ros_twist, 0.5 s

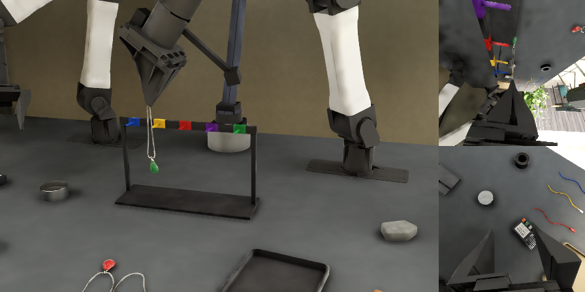R 335 -347 118, 46 37 -81, 76 -63 15, 75. L 342 -6 198, 5 -57 -82, 100 0 7, 0. Camera 1049 393 409, -87 -35 -34, -36 93 -2

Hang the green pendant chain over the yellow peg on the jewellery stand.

right_twist: {linear: {x: 0.000, y: 0.000, z: 0.000}, angular: {x: 0.00, y: 0.00, z: 0.00}}
right_gripper: {position: 0.075}
left_twist: {linear: {x: -0.029, y: 0.000, z: -0.004}, angular: {x: 0.01, y: 0.01, z: 0.00}}
left_gripper: {position: 0.000}
